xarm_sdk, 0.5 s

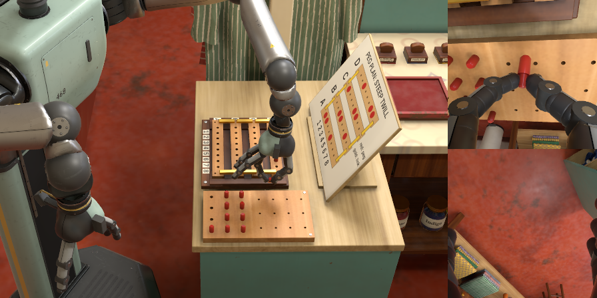R 421 -382 282, 0 0 -100, 0 100 0, 126, tips 0 -75 145, 23 74 147, 0 74 147, -23 74 147. L 578 180 67, -5 -14 -99, 95 31 -9, 3, tips 0 12 145, 23 -91 138, 0 -9 147, -23 -91 138. Base. Camera 1007 -999 1300, -32 67 -67, 90 44 1
right.set_servo_cartesian([420.9, -382.4, 281.7, 179.9, -0.3, -180.0])
right.set_gripper_position(850)
right.move_thumb(0.0, -75.4, 145.1)
right.move_index(23.0, 73.7, 146.7)
right.move_middle(0.0, 73.7, 146.7)
right.move_ring(-23.0, 73.7, 146.7)
left.set_servo_cartesian([577.9, 179.7, 66.6, -174.8, 6.9, 108.7])
left.set_gripper_position(22)
left.move_thumb(0.0, 11.8, 145.0)
left.move_index(23.0, -90.6, 137.8)
left.move_middle(0.0, -9.2, 147.1)
left.move_ring(-23.0, -91.2, 137.6)
base.move(0.0, 0.0, 0.0)

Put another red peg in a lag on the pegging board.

right.set_servo_cartesian([421.0, -382.9, 281.6, 179.9, -0.2, -179.9])
right.move_thumb(0.0, -75.3, 145.1)
right.move_index(23.0, 73.6, 146.8)
right.move_middle(0.0, 73.6, 146.8)
right.move_ring(-23.0, 73.6, 146.8)
left.set_servo_cartesian([579.5, 155.8, 67.1, -173.5, -7.0, 97.4])
left.set_gripper_position(0)
left.move_thumb(0.0, 7.2, 143.2)
left.move_index(23.0, -90.3, 138.0)
left.move_middle(0.0, -3.1, 144.2)
left.move_ring(-23.0, -91.5, 137.2)
